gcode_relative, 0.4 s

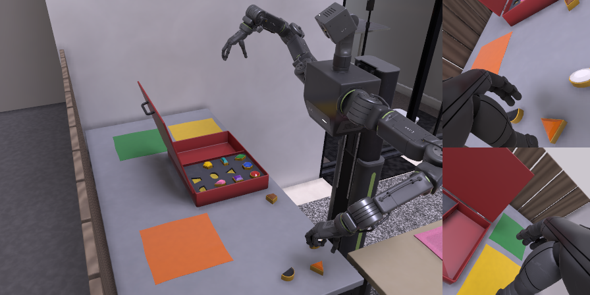R 352 -379 439, 0 0 -100, 100 0 0, 81, tips 13 -10 103, 18 89 104, 3 89 105, -11 90 102, -24 88 86. L 354 500 111, 0 0 -100, -72 70 0, 50, tips 12 -8 105, 20 -70 105, 6 -70 105, -8 -33 56, -18 -33 50. Base. Camera 861 1223 951, -22 -83 -51, -96 27 -2

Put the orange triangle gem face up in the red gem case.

T2 G91 G1 X1.0 Y-4.1 Z-33.6 A-0.2 B0.2 C12.8 S49.9
